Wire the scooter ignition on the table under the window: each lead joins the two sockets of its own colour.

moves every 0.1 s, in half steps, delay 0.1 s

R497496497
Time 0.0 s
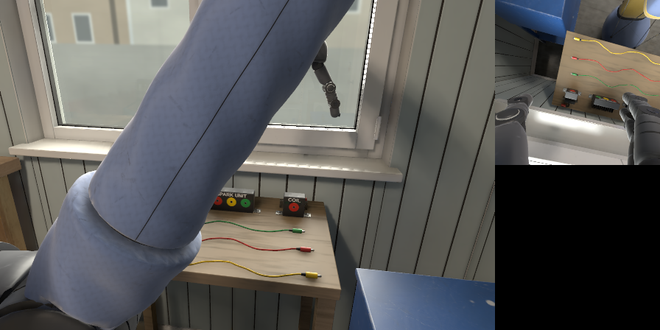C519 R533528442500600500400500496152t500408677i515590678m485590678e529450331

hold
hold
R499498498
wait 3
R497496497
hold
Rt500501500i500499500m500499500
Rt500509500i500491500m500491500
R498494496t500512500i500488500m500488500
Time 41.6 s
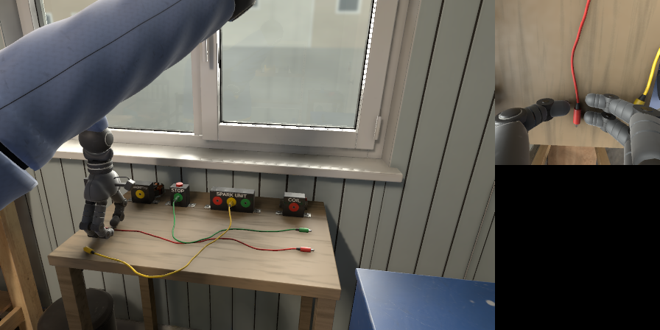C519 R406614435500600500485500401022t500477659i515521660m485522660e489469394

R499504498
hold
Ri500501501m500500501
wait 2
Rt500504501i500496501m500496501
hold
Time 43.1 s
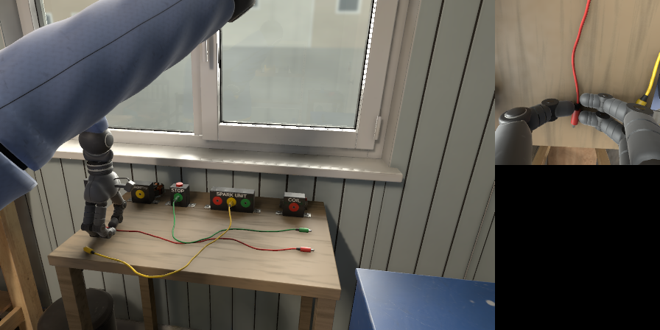C519 R406615435500600500485500401006t500484658i515512660m485513660e489469394

hold
Ri500496501
Ri500496501
Ri500496501
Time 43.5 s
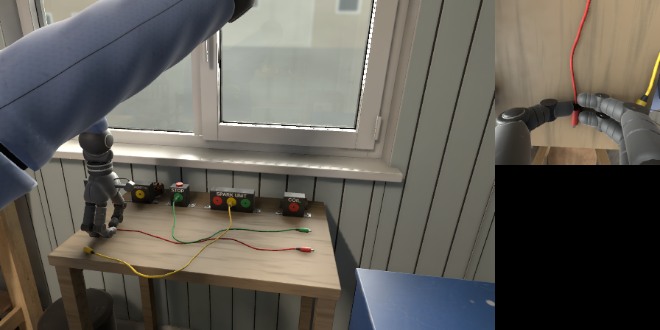C519 R406615435500600500485500401006t500482658i515508659m485513659e489469394

Ri500496501
Rt500502500i500501500m500500501
Rt500505499i500499499m500498499
Rt500507497i500497498m500495498
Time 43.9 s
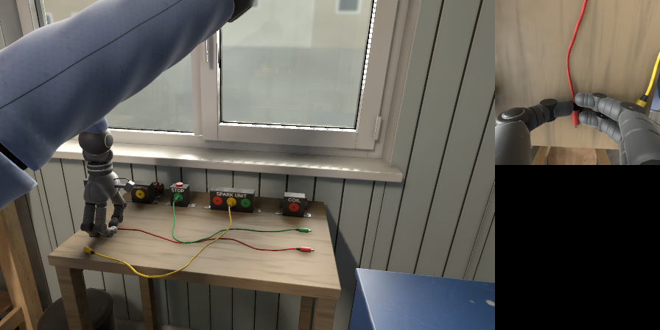C519 R406615435500600500485500401005t500482658i515505659m485513659e489469394

Rt500507497i500496498
hold
Rt500506498
Rm500495499
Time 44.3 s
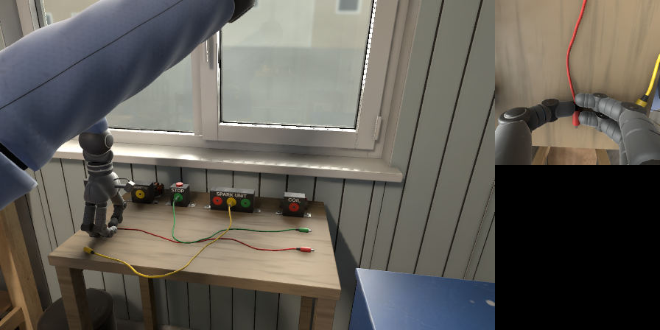C519 R406615435500600500485500401002t500485657i515505659m485513659e489469394

hold
R499498498t500511494i500491496m500490496
R499492498t500518489i500485492m500484492
R499480498t500521487i500483490m500481490
R501466497t500518489i500486491m500483491
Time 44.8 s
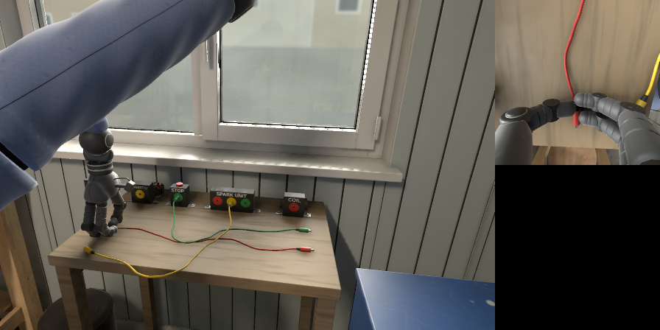C519 R406615435500600500485500401000t500486657i515504659m485513659e489469394

R503452497502506499500t500515491i500489493m500485493
R503438497502514499500i500488493e514482472
R506428500502522499500e517478467
R509422501502530499500t500516490i500487492m500484491e517476463
